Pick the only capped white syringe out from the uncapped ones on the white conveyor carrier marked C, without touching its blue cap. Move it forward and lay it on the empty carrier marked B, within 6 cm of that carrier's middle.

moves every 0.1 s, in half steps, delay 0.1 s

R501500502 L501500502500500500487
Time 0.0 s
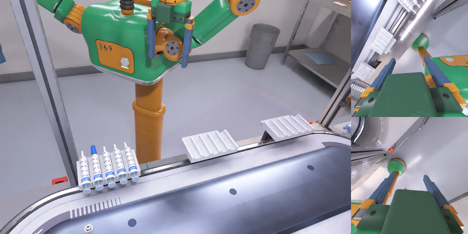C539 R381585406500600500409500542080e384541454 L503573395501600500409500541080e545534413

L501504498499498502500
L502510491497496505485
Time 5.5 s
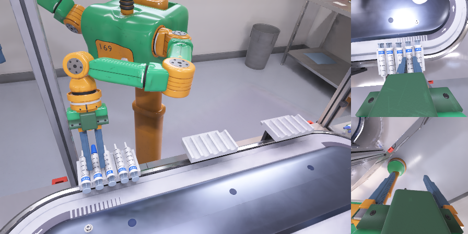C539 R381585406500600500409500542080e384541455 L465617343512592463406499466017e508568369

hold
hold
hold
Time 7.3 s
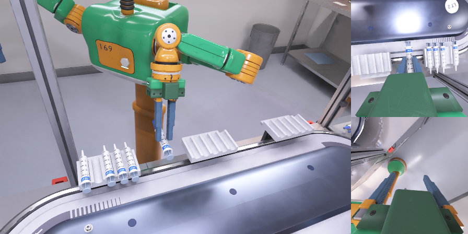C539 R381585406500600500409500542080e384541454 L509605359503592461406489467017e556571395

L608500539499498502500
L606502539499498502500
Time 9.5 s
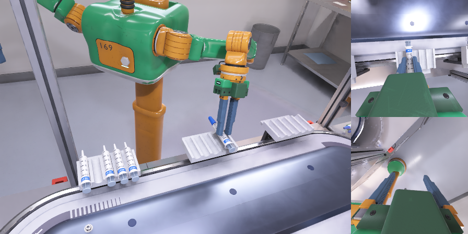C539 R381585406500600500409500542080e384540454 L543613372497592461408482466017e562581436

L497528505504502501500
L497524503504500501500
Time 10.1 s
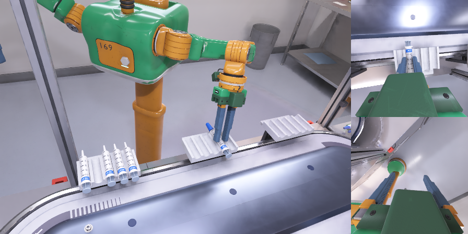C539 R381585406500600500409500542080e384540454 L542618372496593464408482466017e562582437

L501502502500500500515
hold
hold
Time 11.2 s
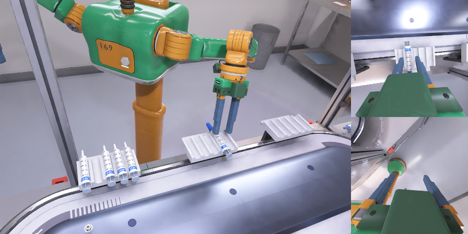C539 R381585406500600500409500542080e384540454 L541608374496593464408483466032e563579435

L490460530e501478510
L493476521e500480508
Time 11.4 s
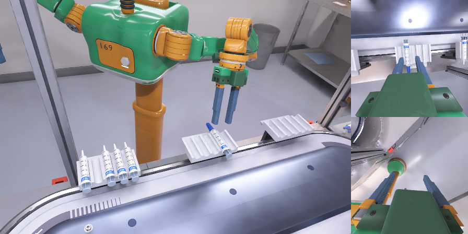C539 R381585406500600500409500542080e384541454 L540603377496593464407483466032e563576436

L496490509
hold
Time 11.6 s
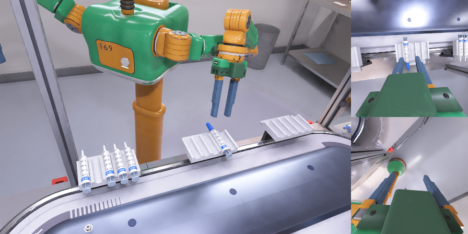C539 R381585406500600500409500542080e384541454 L540601379496593464407483466032e563575437

hold
R501500502
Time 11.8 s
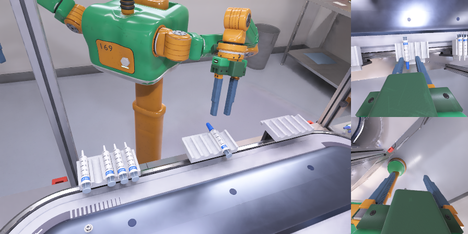C539 R381585406500600500409500542080e384541454 L540601379496593464408483466032e563575437

hold
hold
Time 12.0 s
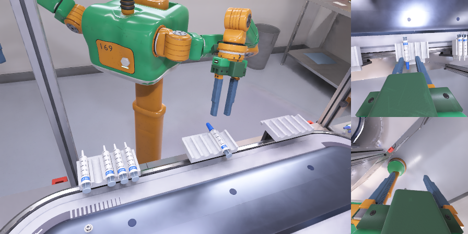C539 R381585406500600500409500542080e384541454 L540601379496593464408483466032e563575437

hold
hold
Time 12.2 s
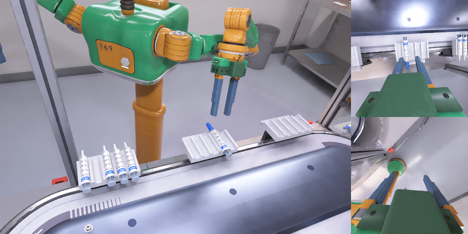C539 R381585406500600500409500542080e384541454 L540601379496593464408483466032e563575437

hold
hold
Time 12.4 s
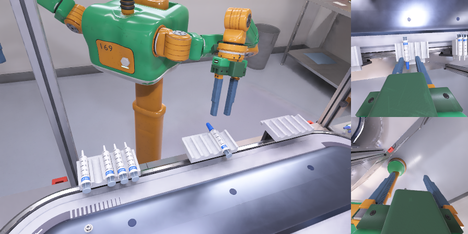C539 R381585406500600500409500542080e384541454 L540601379496593464408483466032e563575437

hold
hold
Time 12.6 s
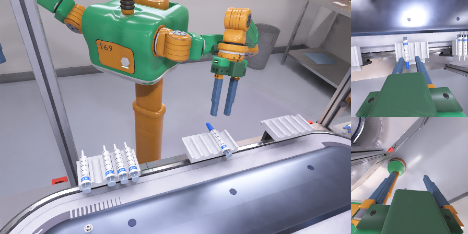C539 R381585406500600500409500542080e384541454 L540601379496593464408483466032e563575437

hold
hold
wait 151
done
